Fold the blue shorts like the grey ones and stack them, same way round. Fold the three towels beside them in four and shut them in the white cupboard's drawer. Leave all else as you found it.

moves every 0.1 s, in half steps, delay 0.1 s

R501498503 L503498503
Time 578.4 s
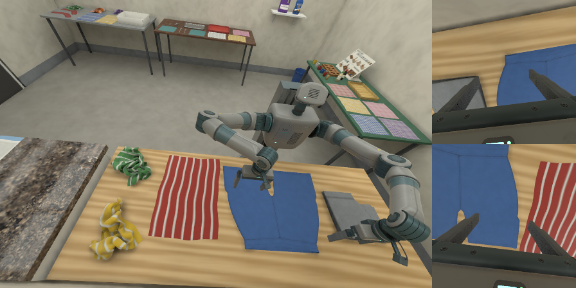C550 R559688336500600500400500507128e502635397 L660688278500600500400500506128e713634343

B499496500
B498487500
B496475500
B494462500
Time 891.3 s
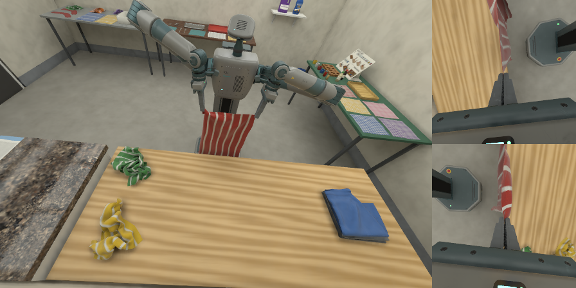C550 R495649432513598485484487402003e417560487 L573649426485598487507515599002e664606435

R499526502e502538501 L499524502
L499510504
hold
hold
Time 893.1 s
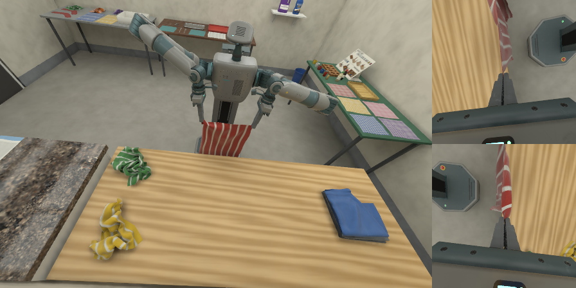C550 R494665429512598484484486402003e418571481 L573665423485598487507514599002e665621433

R495528437491500501500 L495528437491500501500
R494522427489500501500 L494522429489500501500
R494518416489500501500e520516458 L494518416489500501500e490516492
R492516407489500501500e520518458 L494516410489500501500
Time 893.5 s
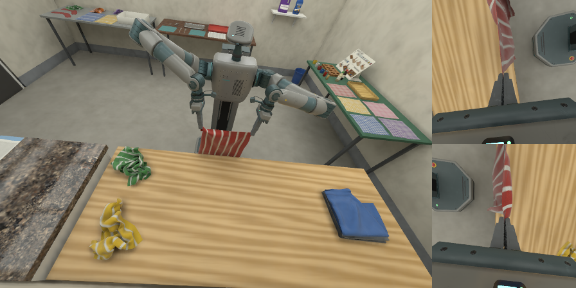C550 R494672419512597480484482403003e420573475 L572673413485597483508518598002e664626432

R492512403489500501500e517526455 L494514403489500501500
R492512403489500501500e506546449 L494512403489500501500
R492510403489500501500e505548451 L494512403487500500500
R493510405487500500500e509542454 L493510405487500502500
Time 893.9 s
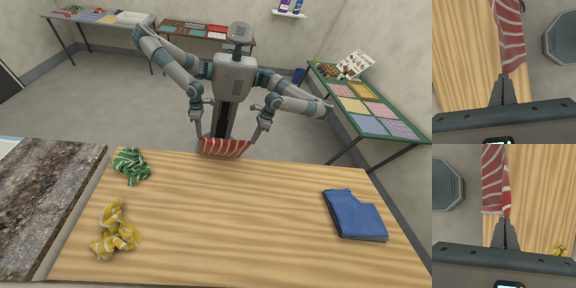C550 R492675404512596476484478404003e422577468 L571675398484596479508523597002e662628431

R492508407487500502500 L492510409487500502500
R494506410485500501500 L494508410485500501500
R495508412485500501500e509542459 L495508412485498501500
R493508412485500501500e505550459 L495508412485500501500
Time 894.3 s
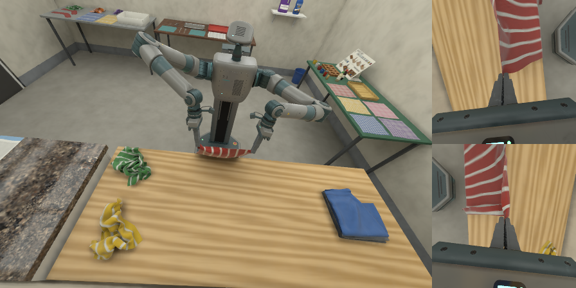C550 R491677388511595470485472405003e424583462 L569677383484595473508529595002e659630429

R492508413485500501500 L493508412485500501500
R491506411485500501500 L493508412485500501500
R493506412485500501500 L494506410485500501500
R495504412483500501500 L493506412485500501500
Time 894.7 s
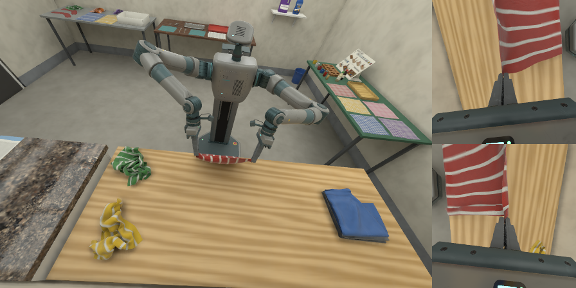C550 R490678374511592463485465408003e425589456 L568679368483592466508536593002e655632427

R495504412483500501500 L493504412485500501500
R493504412485500501500 L493504412483500501500
R493504412485500501500e531528464 L493502412483498501500e467508485
R493504412485500499500e533528462 L493504412485498501500e465506484
